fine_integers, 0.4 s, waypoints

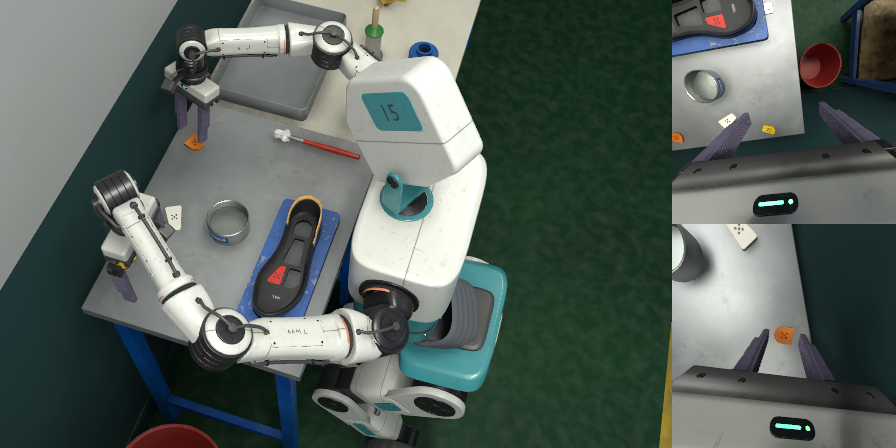R 627 -188 60, 6 16 -98, 94 -34 0, 55. L 521 239 191, 0 0 -100, 0 100 0, 128. Base. Camera -22 813 1530, 14 -50 -85, -95 -31 3
62683,-18829,6036,-24860,-17433,-2220,5519,52050,23907,19141,16,-31416,12,12800,0,0,0

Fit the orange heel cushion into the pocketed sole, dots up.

62708,-18881,1908,-24857,-17427,-2191,5518,52058,23901,19136,16,-31415,10,12800,0,5,4
